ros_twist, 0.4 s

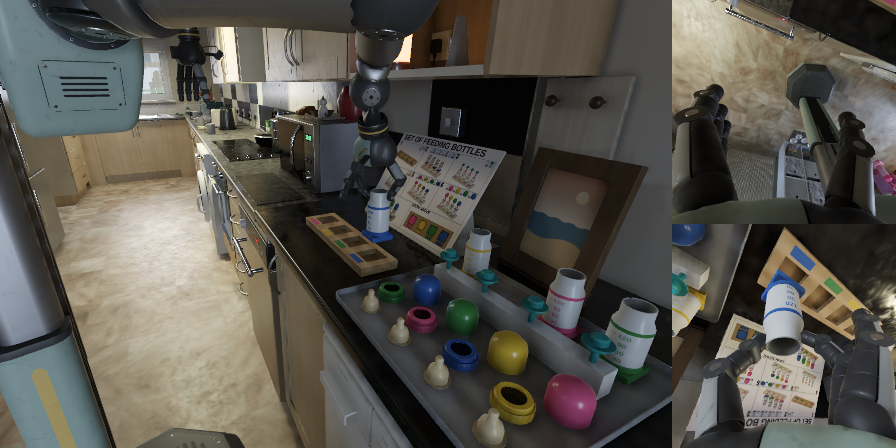R 544 -262 1101, 30 14 -94, -42 91 0, 34, tips 0 -27 144, 23 81 144, 0 25 146, -23 81 144. L 364 319 1299, 0 1 -100, 0 -100 -1, 126, tips 0 76 145, 23 -74 147, 0 -74 147, -23 -74 147. Base. Camera -18 -794 1331, 59 72 -37, 77 -63 0

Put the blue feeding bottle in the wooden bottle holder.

right_twist: {linear: {x: 0.000, y: 0.027, z: -0.033}, angular: {x: 0.00, y: 0.00, z: 0.00}}
right_gripper: {position: 0.020}
right_thumb: {thumb_x: 0.000, thumb_y: 0.000, thumb_z: 0.000}
right_index: {index_x: 0.000, index_y: 0.000, index_z: 0.000}
right_middle: {middle_x: 0.000, middle_y: 0.000, middle_z: 0.000}
right_ring: {ring_x: 0.000, ring_y: 0.000, ring_z: 0.000}
left_twist: {linear: {x: 0.000, y: 0.000, z: 0.000}, angular: {x: 0.00, y: 0.00, z: 0.00}}
left_gripper: {position: 0.126}
left_thumb: {thumb_x: 0.000, thumb_y: 0.000, thumb_z: 0.000}
left_index: {index_x: 0.000, index_y: 0.000, index_z: 0.000}
left_middle: {middle_x: 0.000, middle_y: 0.000, middle_z: 0.000}
left_ring: {ring_x: 0.000, ring_y: 0.000, ring_z: 0.000}
cmd_vel: {linear: {x: 0.000, y: 0.000}, angular: {z: 0.000}}
